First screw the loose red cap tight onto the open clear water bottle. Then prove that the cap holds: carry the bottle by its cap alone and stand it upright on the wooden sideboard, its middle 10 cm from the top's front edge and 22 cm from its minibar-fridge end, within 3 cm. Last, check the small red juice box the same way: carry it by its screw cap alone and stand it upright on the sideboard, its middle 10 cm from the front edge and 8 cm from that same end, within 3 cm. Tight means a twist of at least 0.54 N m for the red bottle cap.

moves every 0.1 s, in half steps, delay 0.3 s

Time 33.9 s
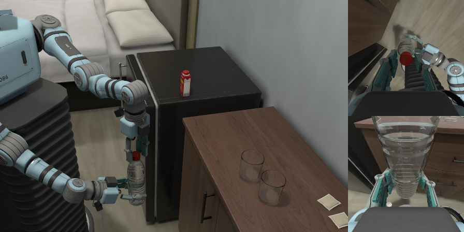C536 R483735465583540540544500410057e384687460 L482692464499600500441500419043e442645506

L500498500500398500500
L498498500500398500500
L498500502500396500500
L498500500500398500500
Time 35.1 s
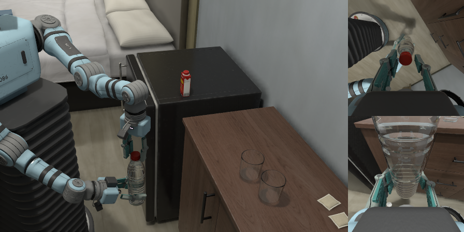C536 R483735465583540540544500410057e384687460 L482692464498600500590502456043e442645506

L500500500500504498500
L500500500498538498500
L500500500498578500500
L498500500498598500500
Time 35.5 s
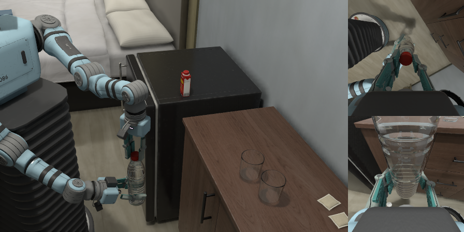C536 R483735465583540540544501410057e384687460 L482692464499600501589502455030e442645506

L498500500498600498500
L498500498498602500500
L498500498498600500500
L500500500498602500500
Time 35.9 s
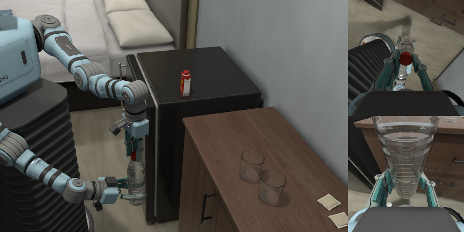C536 R483735465583540540544500410057e384687460 L482692464499600501550501413030e442645506

L500500500498600500500
L498500500496602501500
L498500500496598501500
L498500498498574502500
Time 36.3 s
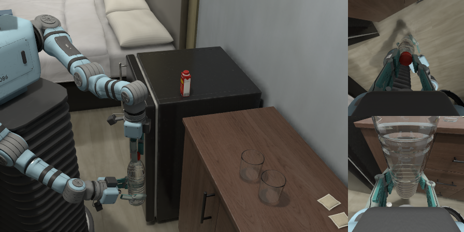C536 R483735464582540540544500410057e384687460 L482692464499600501476501403030e441645506

R498496500500500500492 L498498498498546502500
L498498500498530502500
R498498502500498498500 L496500501498524502500
R498498502502498498504 L496500501498522502500
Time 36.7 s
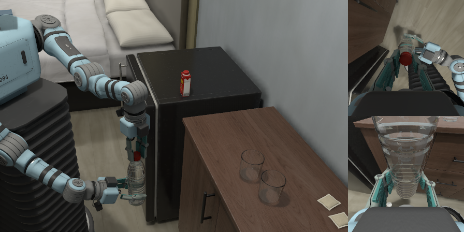C536 R483735464583540540543501410057e384687460 L482692464499600501424500434030e441645506

L496498501498520502500
R498496502500496500500 L498498500498516502500
L498498500498514502500
L496498501498512502500
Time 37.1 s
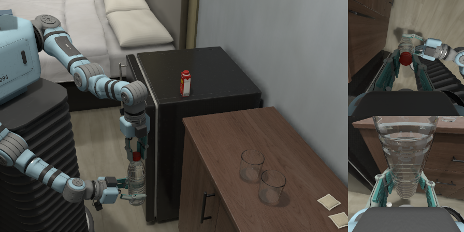C536 R483735464583540539542500409056e383687461 L482692464500600501416500446030e441646506

R498500500500500500500 L498500500500496500500
R498500500 L498500500500494500500
hold
hold
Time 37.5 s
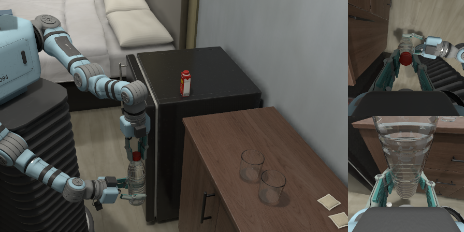C536 R483735464584540538541501409056e383687461 L482692464500600501412500452030e441646506

hold
L498498500500498500516
hold
hold
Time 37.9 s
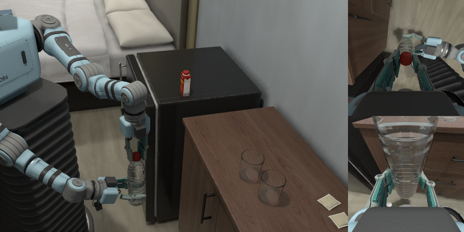C536 R483735465583540539542501409056e383687461 L482692464500600501413500451030e441646506

hold
hold
hold
L500498500498502498500
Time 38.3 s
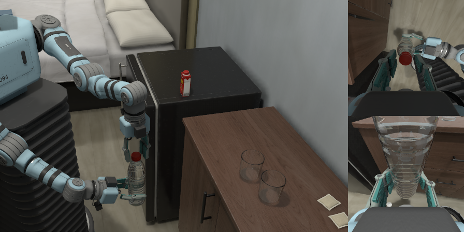C536 R483735465583540538542501409056e383687461 L482692464500600501413500450046e441646506

L500498500491502496500
L498498502484504493500
L497500505477506489500
L497500505472508486500
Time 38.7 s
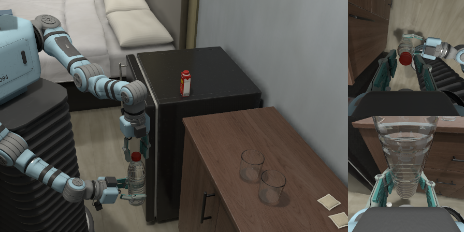C536 R483735465583540538542501409056e383687461 L482692464501600499413500451046e441646506

L497500505470508486500
L497500503470508486500
L498502502470508486500
L499504504470508486500
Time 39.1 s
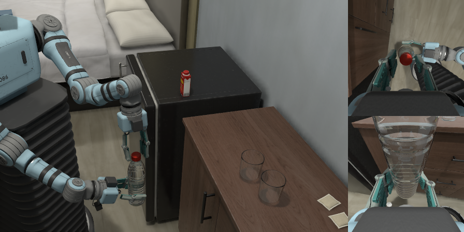C536 R483735465583540539542501409056e383687461 L482692464509598480411499455046e436661509

L497502507468508487500
L497502505466508487500
L499502504466508487500
L497502505469508489500
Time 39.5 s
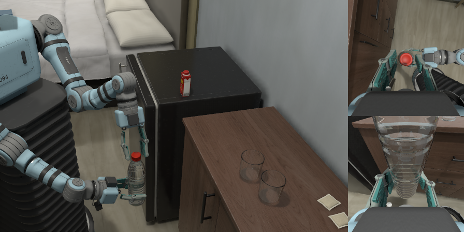C536 R483735464583540539542501409056e383687461 L482692465517590461408499460046e431673515

L497502505469508491500
L499502504474506492500
L498502502480504492500
L498500502487504495500
